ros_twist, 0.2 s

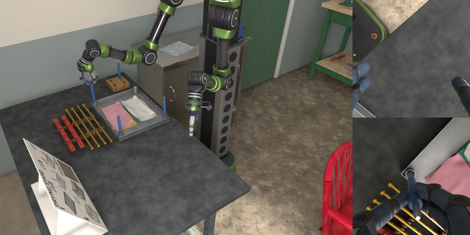R 622 -281 966, -7 0 -100, -74 67 5, 4, tips 0 -10 145, 12 11 147, -12 10 146. L 369 375 962, 1 0 -100, 71 70 0, 113, tips 0 66 146, 12 -64 146, -12 -64 147. Base. Camera 1122 1303 1918, -46 -65 -61, -82 58 0

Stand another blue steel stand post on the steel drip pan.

right_twist: {linear: {x: -0.002, y: 0.002, z: -0.027}, angular: {x: 0.00, y: 0.00, z: 0.00}}
right_gripper: {position: 0.000}
right_thumb: {thumb_x: 0.000, thumb_y: 0.000, thumb_z: 0.000}
right_index: {index_x: 0.000, index_y: 0.000, index_z: 0.000}
right_middle: {middle_x: 0.000, middle_y: 0.000, middle_z: 0.000}
left_twist: {linear: {x: 0.000, y: 0.000, z: 0.000}, angular: {x: 0.00, y: 0.00, z: 0.00}}
left_gripper: {position: 0.113}
left_thumb: {thumb_x: 0.000, thumb_y: 0.000, thumb_z: 0.000}
left_index: {index_x: 0.000, index_y: 0.000, index_z: 0.000}
left_middle: {middle_x: 0.000, middle_y: 0.000, middle_z: 0.000}
cmd_vel: {linear: {x: 0.000, y: 0.000}, angular: {z: 0.00}}
